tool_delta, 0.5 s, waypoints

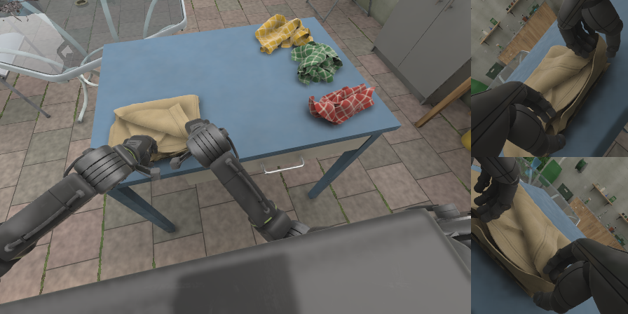R -112 499 337, -5 98 18, -40 -19 90, 26, tips 12 20 104, 18 59 105, 3 58 105, -11 59 102, -23 61 91. L -232 500 286, -4 99 13, -1 13 -99, 26, tips 13 -20 104, 17 -58 105, 3 -59 105, -10 -59 102, -23 -61 91. Base. Head -12 60. Camera 1331, 0 87 50, 100 0 0

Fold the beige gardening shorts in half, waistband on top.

R500500500500500500499t500500500i500500500m499500500r500500500l500500500 L499500501500500500499t500500500i500500500m500500500r500500499l500500500 B489500500 E499499
